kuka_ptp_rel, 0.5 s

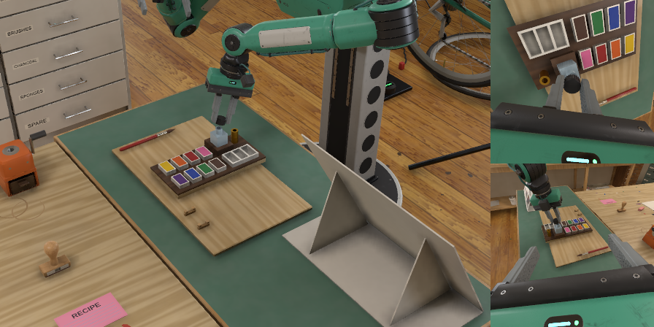R joints 28 28 -7 129 -103 75 -26, 528 -125 1075, 42 86 -31, 91 -37 19, 110. L joints 107 42 -115 111 -99 65 130, 597 188 920, 28 -3 -96, 83 -50 25, 25. Torso joints 590. Camera 1593 1439 1975, -52 -61 -60, -76 65 0

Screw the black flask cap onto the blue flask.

R: PTP_REL {A1 -0.07, A2 0.00, A3 0.00, A4 -0.01, A5 -0.01, A6 -0.03, A7 -0.06}
L: PTP_REL {A1 -0.06, A2 -0.05, A3 -0.47, A4 -0.04, A5 -0.24, A6 -0.46, A7 0.11}
L: GRIP(15.8)
